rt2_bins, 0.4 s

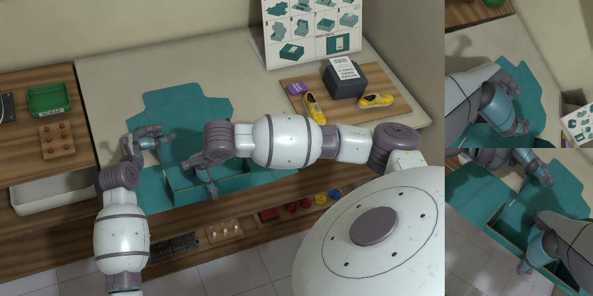R 635 14 844, -42 -4 -91, 90 8 -42, 107, tips 5 34 155, 30 159 131, 6 164 130. L 861 76 872, 28 -95 -16, -82 -32 47, 60, tips 21 -18 153, 30 -98 155, 6 -99 154. Base. Camera -12 283 1995, 54 -26 -80, -35 -94 7

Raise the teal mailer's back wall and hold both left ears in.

0 128 128 128 128 128 128 57 128 128 128 128 128 128 128 128 128 103 130 141 122 117 115 127 128 128 128 128 128 128 128 128 128 128 128 128
